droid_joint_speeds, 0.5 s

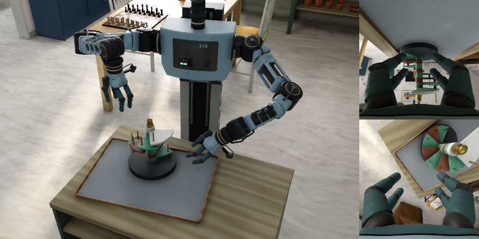R joints 105 51 -83 98 102 -107 -6, 472 -233 1093, 1 0 -100, 58 82 0, 70, tips 18 -43 131, 19 43 131, -19 43 131, -19 -43 131. L joints 61 41 -66 86 108 -69 -154, 506 67 915, -8 -70 -71, 99 -13 1, 48, tips 19 32 131, 19 -32 131, -19 -32 131, -19 32 131. Torso joints 677. Base. Camera 1602 237 1889, -79 -16 -59, -20 98 -1

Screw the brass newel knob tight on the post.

done
